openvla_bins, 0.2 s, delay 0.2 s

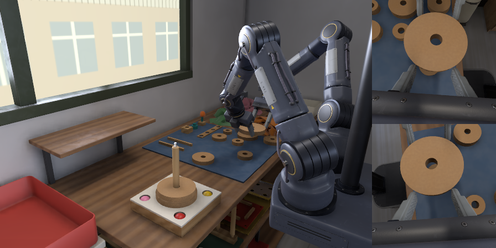R 340 -1 1311, -37 92 -11, -74 -22 63, 63. L 254 33 1221, 38 63 67, 74 22 -63, 64. Base. Camera 591, 0 -94 -34

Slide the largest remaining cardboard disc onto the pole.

105 122 100 128 124 128 146 106 123 98 128 125 127 148 128 128 128
